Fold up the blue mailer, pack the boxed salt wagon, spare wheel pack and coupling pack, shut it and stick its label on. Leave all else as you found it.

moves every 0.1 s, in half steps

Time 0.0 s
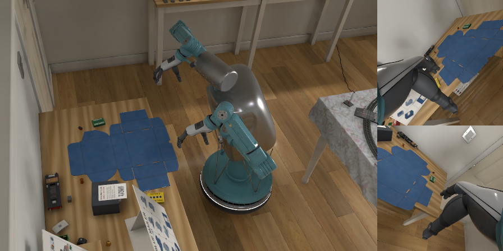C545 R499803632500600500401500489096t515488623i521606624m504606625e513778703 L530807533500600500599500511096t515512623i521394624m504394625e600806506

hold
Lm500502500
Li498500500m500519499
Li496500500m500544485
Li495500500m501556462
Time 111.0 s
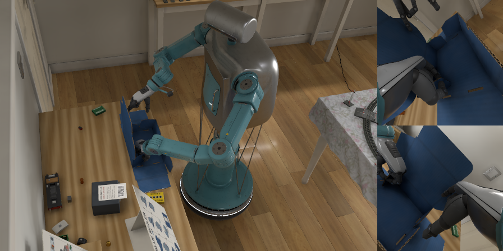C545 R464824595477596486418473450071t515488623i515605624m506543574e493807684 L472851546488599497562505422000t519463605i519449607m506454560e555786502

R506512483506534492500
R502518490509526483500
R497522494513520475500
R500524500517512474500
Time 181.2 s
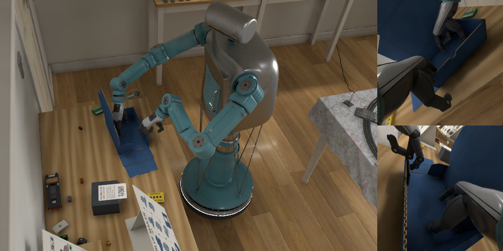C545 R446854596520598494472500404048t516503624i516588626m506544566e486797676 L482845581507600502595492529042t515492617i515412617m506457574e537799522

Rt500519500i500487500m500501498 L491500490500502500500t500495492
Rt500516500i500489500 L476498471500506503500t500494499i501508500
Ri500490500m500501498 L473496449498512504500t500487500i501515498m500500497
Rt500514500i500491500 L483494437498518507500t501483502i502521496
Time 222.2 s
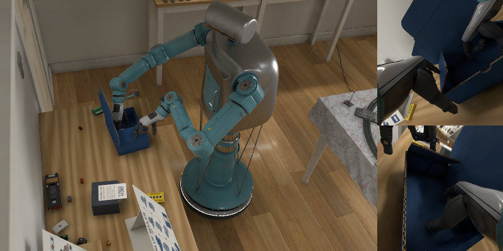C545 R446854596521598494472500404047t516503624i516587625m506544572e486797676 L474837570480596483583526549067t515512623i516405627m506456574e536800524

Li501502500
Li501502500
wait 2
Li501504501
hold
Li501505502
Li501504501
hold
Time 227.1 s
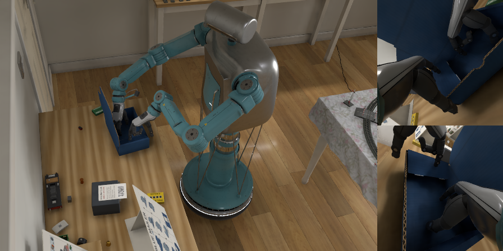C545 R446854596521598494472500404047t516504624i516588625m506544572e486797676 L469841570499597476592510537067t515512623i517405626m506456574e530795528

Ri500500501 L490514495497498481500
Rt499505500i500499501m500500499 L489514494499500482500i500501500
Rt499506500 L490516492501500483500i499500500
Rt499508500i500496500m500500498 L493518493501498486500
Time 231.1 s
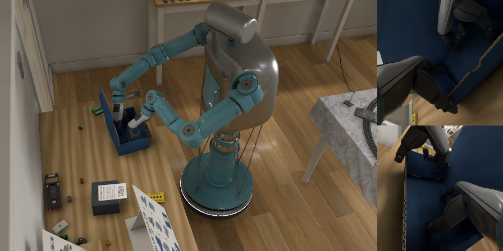C545 R446854596521598494472500404047t517504624i516587625m506544567e486797676 L467845571513596474593497537067t515512623i515404626m506456574e527795533

Li499503501
Rt499504501m500500503 L497504497499500499500t500489502i499505500
Rm500500502 L499502499499504499500i500502500
Rm500500502 L504500499501510499500t500490501i500502499
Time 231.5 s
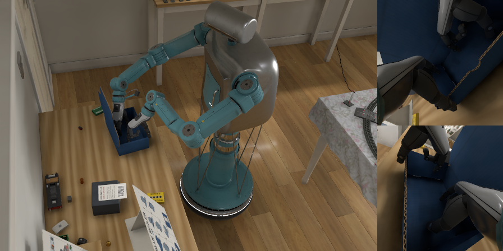C545 R446855596521598494472500404047t516504624i516587625m506543570e486797676 L467845571513596474593497536062t515508623i515406626m506456574e527795533

Ri500501501m500500502 L509500495504518499500t500499500i500502499
Ri500501500 L510502491506522497500
L512504492506526497500t500503500i500505500
Rt499505500i500499500 L512504492506528497500i499507500
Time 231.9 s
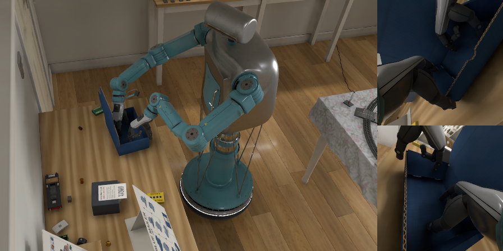C545 R446854596521598494472500404047t516504624i516587625m506543572e486797676 L470844570509596475598496520059t515505624i516406625m506456574e531794526

Rt499506500m500500499 L512504492507530496500e525486459
Rt499505501 L512502492509532495500i499507500
Rt499505501i500500501 L510502491510532493500i500507500
Rt499504501 L509502489509534492500i500507500
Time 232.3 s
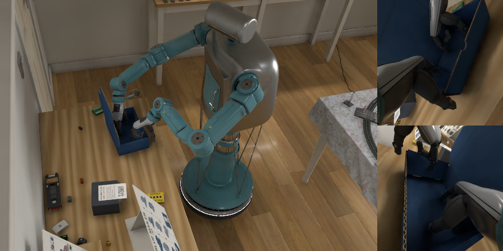C545 R446854596521598494472500404047t516504624i516587625m506543572e486797676 L473844569506597479600493496057t515505624i515411625m506456574e536791518

L506502489509534489500i500507500
Rt499506500i500499500 L500502492508534488500i500507500
Rt499510500i500494500m500500498 L495502491508532488500i500507500
Rt499513500i500492500m500500497 L491502490506532486500i500506500
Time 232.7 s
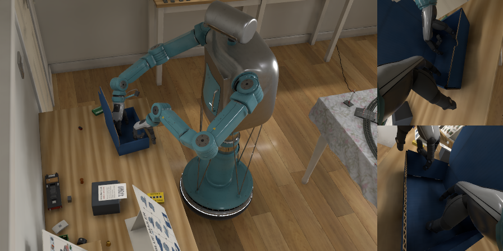C545 R446854596520598493472499404047t517504624i516587626m506543571e486797676 L474844567508598482595487471055t515505624i515416625m506456574e539788513

Rt499512501i500493500m500500497 L488502489506534486500i500506500
Rt499510501i500495500m500500497 L485502489505534487500i500506500
Rt499508501i500496500m500500497 L483504491504532486500t500491501i500507500m500500499
Ri500497500m500501498 L483506494502532485500m500500498
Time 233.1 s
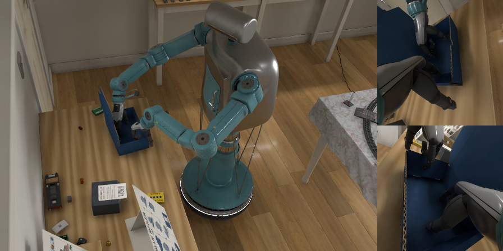C545 R446854596520598494472500404047t517504624i516587625m506544567e486797676 L472844566513598483583480448051t515504624i515420625m506456574e538785512

Rt499507500i500498500 L482506495501532486500t500492501m500500497
Rt499506500m500500501 L483506496501532486500e475486517
Ri499499500m500500503 L485506498499532487500t500495500i500505500m500500498
Rt498505501i499500501m500499503 L486506499498526491500
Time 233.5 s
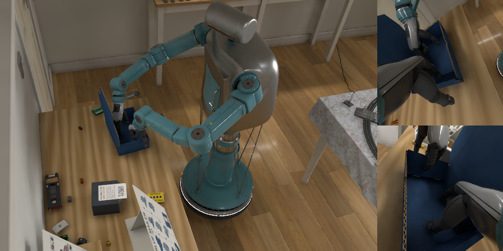C545 R446855596520598494472500404047t517503624i516587625m506544567e486797676 L469844565518596479566473430041t515496625i515424625m506456571e533783516

Rm500500503 L489508502496514496500t500496500i500505500
Rt499504501m500500503 L490510504496506496500t500496500i500505500
Rt499506501i500499500 L493512504496502496500t500496500i500505500
Rt499510501i500495500m500500501 L491516502t500496499i500505499
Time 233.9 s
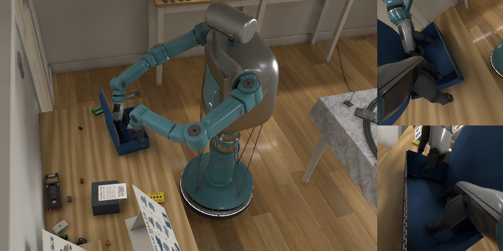C545 R446854596520598493472499404047t516504624i515587626m506544571e486797676 L468845566519595476560469426034t515491625i515429625m506456571e530783520

Rt499514500i500491500m500500497 L490520504t500495499i500505499
Rt499515500i500490500 L491520502499500499500t500495499i500506499
Rt499514500m500500497 L494514500t500495500i500506500
Ri500491500m500500497 L497508497t500495500i500506500
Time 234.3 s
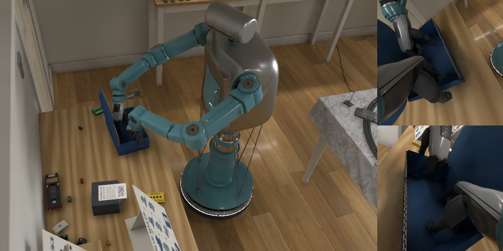C545 R446854596520598494472500404046t516504624i516587626m506544568e486797676 L467848567520595475559468426025t515486624i515435624m507456570e529784522

Rt499512500i500492500m500500497 L499506496t500495500i501505500
Ri500493500m500500497 Lt500495499i501506499
Rt499511500i500494500m500500497 L497504494t500495499i501506499
Rt499510500m500501498 L497506494i500507499
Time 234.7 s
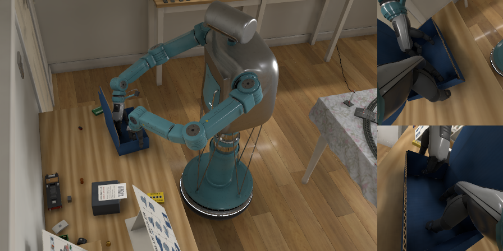C545 R446854596521598494472500404047t516504624i516587626m506544565e486797676 L467848566520595474559468426018t516480624i516438625m507456570e529784521

Ri500495500 Lt500497500
Rt499508500i500496500m500500501 L499506493i501506499
Rt499507501i500498500m500500502
Rt499506501m500499503 L499506493
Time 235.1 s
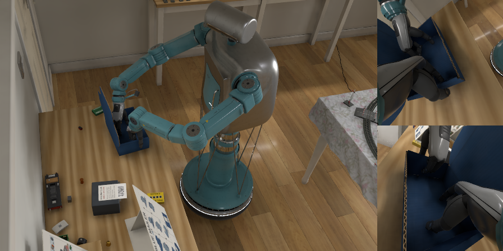C545 R446855596521598494472500404047t517504624i516587625m506544565e486797676 L467849566520595475559468426014t516477624i516439625m507456570e529784521

Rt498505501i499499500m500499504 L500506492
Ri499500500m500499504 L500508492
Rt498504500m500500504 L500508492
Rm500500503 L500508492
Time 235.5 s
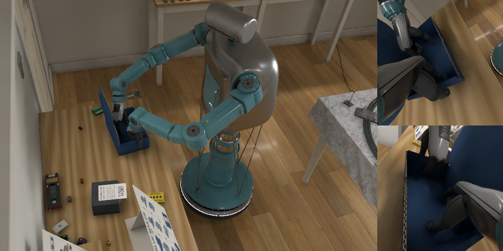C545 R446854596521598494472500404046t516504624i516587625m506543569e486797676 L467849566519595475559468426014t516477624i516439625m507456570e529784521

L502508490
Rm500500502
Ri500501500
L500510492
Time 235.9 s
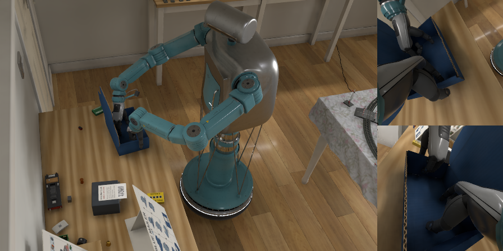C545 R446855596521598494472500404047t516504624i516588625m506543572e486797676 L467849565519595475559468426014t516477624i516439625m507456570e530784521

Rt499503501m500500501
L500508492
hold
hold
hold
Rm500500501
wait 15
L499506493
L500504494t500499500i500502499m500500501
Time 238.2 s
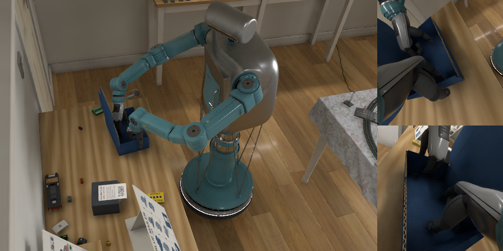C545 R446855596521598494472500404047t517504624i516588625m506543573e486797676 L467849565519595475559468426014t516477624i516439625m507456570e530784521

L499502496t499498501i499497500m500500502
L499500496t499497501i499494500m500500503
L497500497
L496500498i500496500m500500502
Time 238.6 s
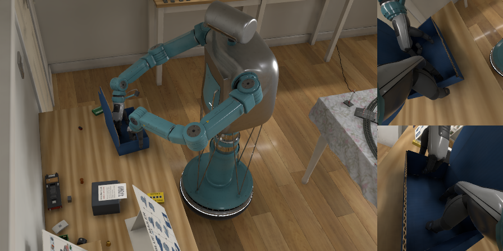C545 R446855596521598494472500404047t516504624i516587625m506543573e486797676 L468848565520595474559468426014t515474625i515433625m507456573e530784520

L494500500i500498500
hold
L497500497503500503500
L499498496507500505500
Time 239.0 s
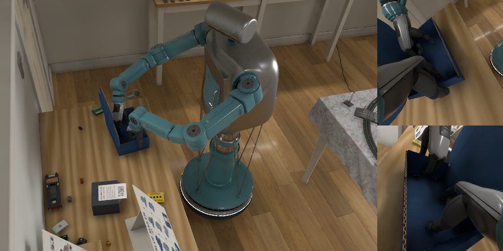C545 R446855596521598494472500404047t517504624i516587625m506543573e486797676 L467848565519595475560469426015t515474625i515431625m507456574e530784520

L499494493511500509500
L500488494516500512500i499502500
L502490493519500515500i499503500
L502494493520500517500i500504500
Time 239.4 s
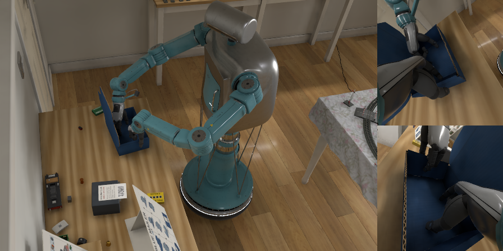C545 R446855596521598494472500404047t517504624i516587625m506543573e486797676 L468845565510598486562482423016t515474625i514429626m507456574e535785515

Li500505500
L497502497506500503500
Li500506499
Li501505499
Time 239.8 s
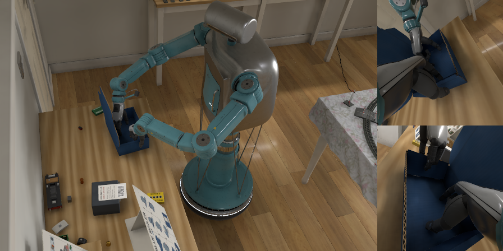C545 R446855596521598494472500404047t517504624i516587625m506543573e486797676 L468845565505600492562490423015t515474625i514431626m507456574e539787512

L497504497t500496500i501506499
Lt500494499i501504499
L497506497t500494500
L497508497t500500499
